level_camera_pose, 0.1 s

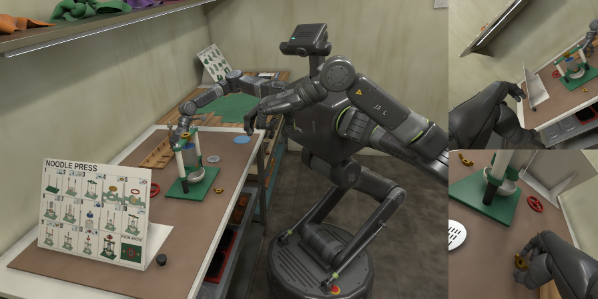R -266 713 1282, 0 100 1, -49 1 -87, 19, tips 15 23 124, 15 70 125, 6 44 75, -10 40 66, -21 39 60. L 72 351 702, -29 96 7, 93 30 -24, 66, tips 15 -6 124, 24 -87 125, 7 -88 125, -10 -41 66, -21 -39 60. Base. Camera 736, -5 48 88, 99 10 0
R433678571500600501451501413019t500500500i500500500m500500500r500500500l500500500 L518588426471596507593530476066t500500500i500500500m500500500r500500500l500500500 B500500500

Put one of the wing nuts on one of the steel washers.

R433678571500600501451501413018t500502500i500498500r499500500
